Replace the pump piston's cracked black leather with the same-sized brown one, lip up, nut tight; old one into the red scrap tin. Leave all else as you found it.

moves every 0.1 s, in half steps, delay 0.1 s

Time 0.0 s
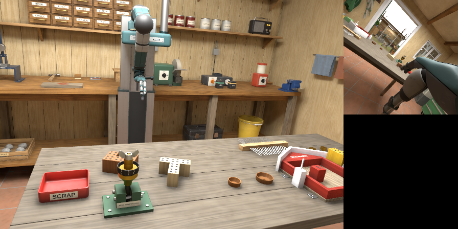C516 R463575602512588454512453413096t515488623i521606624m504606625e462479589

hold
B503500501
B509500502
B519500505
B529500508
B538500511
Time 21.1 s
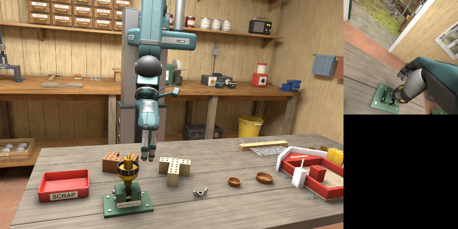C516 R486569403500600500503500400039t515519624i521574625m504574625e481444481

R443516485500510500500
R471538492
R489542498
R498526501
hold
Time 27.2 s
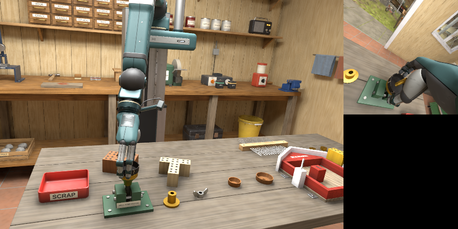C516 R476579400500600500498500400062t515508625i521585626m504585625e474454480

Rt500510500i500489500m500489500
Rt500499500i500500499m501500500
Rt501504499i500499499m500501499
Rt501511499i500496499m500500499
Rt501513499i500493500m500497500
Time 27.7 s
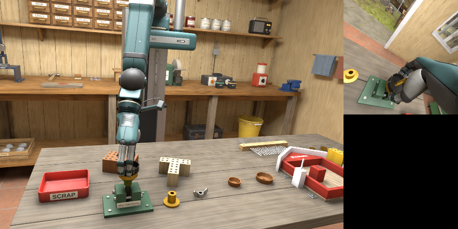C516 R476579400500600500498500400052t515512624i521579625m504579625e474454480

R500492500m500496500
R500480500t500513498i499490499m500493499
R500464500i499489499
R500452500
R500440500t500513499
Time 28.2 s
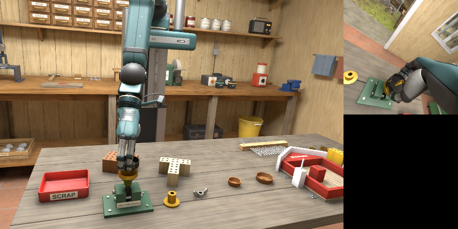C516 R476574400500600500498500400048t515514624i521578626m504577625e474451480

R498432501
R483432504502504499500
R459438510502508499500
R433458517500512500500
R414490522500514500500
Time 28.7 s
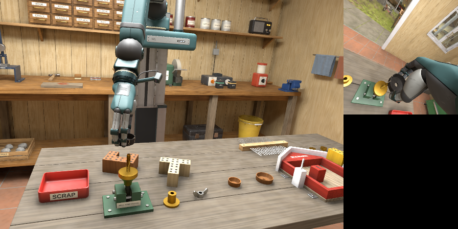C516 R471558402500600500494500400048t515514625i521577626m504577625e472436483

R406518525500516500500
R405538523500518500500
R408550524500516500500
R411556524500516500500
R415562524500514500500
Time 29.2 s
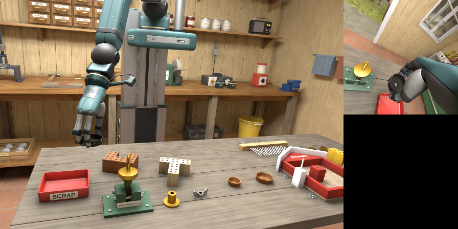C516 R446567407500600500478500402048t515514625i521577626m504577625e459440484

R420568521500514500500
R428574518500512500500
R437580517500510500500
R452578514500508500500
R472564508
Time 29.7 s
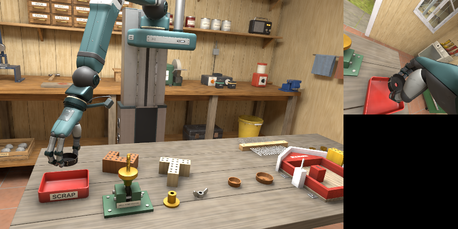C516 R430584411500600501469501405048t515514625i521577626m504577625e451454484

R488542503498502501500
R497520502
R498506501
hold
hold
hold
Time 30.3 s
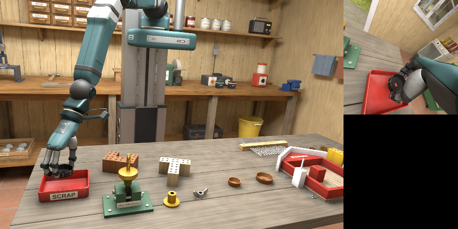C516 R427592412500600500467500406048t515514625i521577626m504577625e448464484

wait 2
R499518506
R498536511
R498548511500502500500
R499548506
R501540502
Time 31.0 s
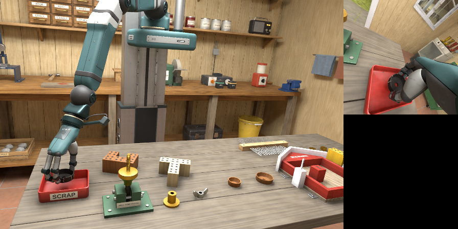C516 R427597413500600500467500406048t515514625i521577626m504577625e448469485

R500530500
R500516500
hold
hold
Rt501510499i500494499m500497499
R500498500t500503500i500498500m500499500
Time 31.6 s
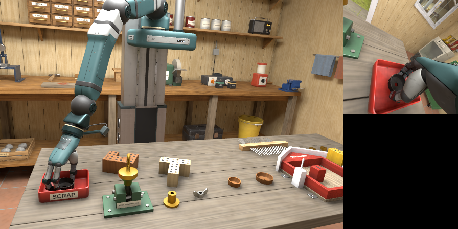C516 R427604414500600500466500406048t515514625i521577626m504577625e448477486

Rt500499500i500501500m500501500
R500494500t500497500i500503500m500503500
R500472500t500496500i500505500m500505500
R503448501t500489500i500513500m500513500
R518428502500496500500t500491500i500510500m500510500
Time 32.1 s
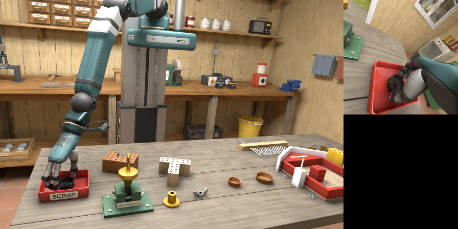C516 R427600413500600500466500406057t515509625i521582626m504582625e448474485

R538426507500494500500t500495500
R567434511502490499500t501500500
R589452516502486499500
R603466519500482500500t500501500m501500500
R608476520500480500500
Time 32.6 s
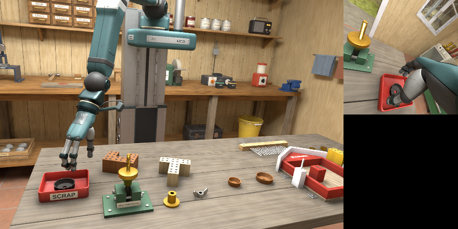C516 R441585417500600500474500403072t515503625i521590626m504590625e454454483

R611482521502480499500
R611488521502480499500
R611490521502480499500
R614494522502478499500
R613494520500478500500
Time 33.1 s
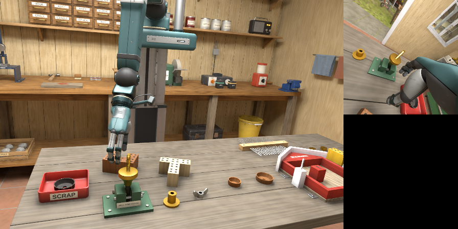C516 R469581423500600500492500400072t515503625i521591626m504590625e468446481

R613496520500478500500
R613498520500478500500
R614500522500478500500
R614500522500478500500
R614502522500478500500
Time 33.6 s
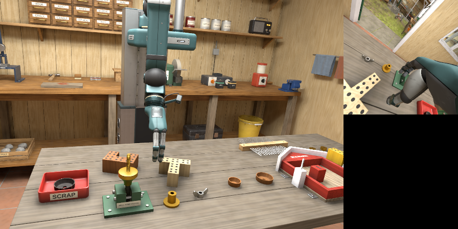C516 R496580429500600500512500401072t515503625i521591626m504590625e485443482

R614504522500476500500
R614506522500478500500
R612506523502478499500
R612508523500478500500
R612510523500478500500
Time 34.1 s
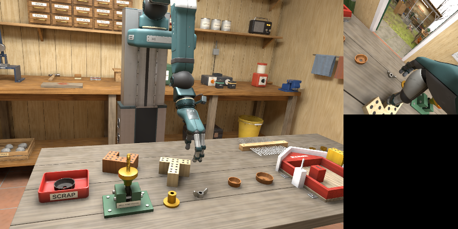C516 R524581435500600500532500405072t515503625i521591626m504590625e502444485

R612512523500478500500
R612510523499478498500
R612512523499478498500
R611516524500480500500
R611518524500480500500
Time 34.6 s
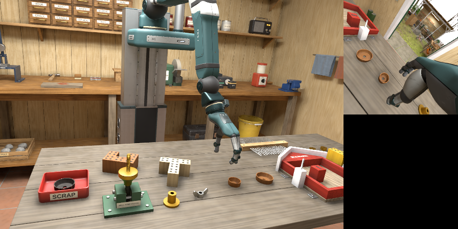C516 R552584441500600500550500414072t515503625i521591626m504590625e517449491

R610522522500482500500
R610524522499482498500
R605532523499482498500
R598538522500484500500
R572544515500488500500
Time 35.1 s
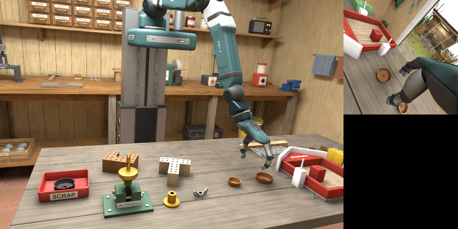C516 R581592447499600500565501424072t515503625i521591626m504590625e532463500

R544542509
R518528505499498498500
hold
hold
hold
